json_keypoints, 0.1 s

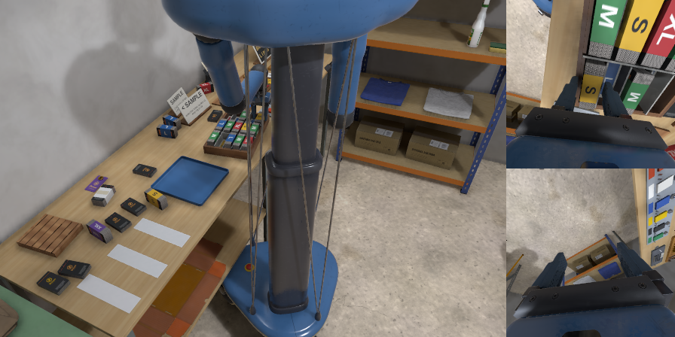R 396 -331 251, 30 -11 -95, 78 60 18, 94. L 489 15 61, 0 0 -100, 41 91 0, 46. Base. Camera -1069 241 1040, 77 -9 -63, -14 -99 -3
{"right": {"points": [359.6, -318.3, 365.1, 351.6, -365.7, 241.2, 440.1, -296.9, 261.7]}, "left": {"points": [489.5, 14.5, 180.8, 502.9, 45.1, 60.8, 475.4, -15.3, 60.7]}, "base": [0.0, 0.0, 0.000]}

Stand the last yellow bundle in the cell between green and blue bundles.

{"right": {"points": [359.5, -318.2, 365.1, 351.6, -365.6, 241.3, 440.2, -296.8, 261.7]}, "left": {"points": [489.4, 15.4, 182.5, 502.8, 46.0, 62.6, 475.3, -14.4, 62.4]}}
